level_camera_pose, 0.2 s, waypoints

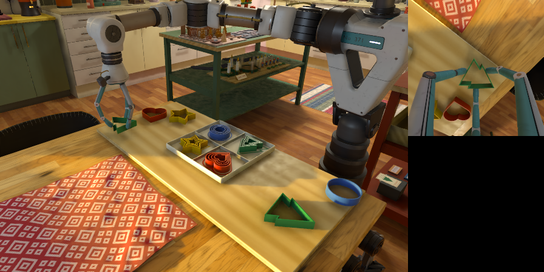R -273 450 870, 0 100 0, -77 0 64, 54, tips 0 -33 199, 29 17 199, -29 17 199. Base. Camera 503, 0 50 87, 100 -1 0
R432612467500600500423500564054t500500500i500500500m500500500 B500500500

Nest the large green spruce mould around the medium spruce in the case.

R441607465500600500416500554039t500506499i492495498m508495498
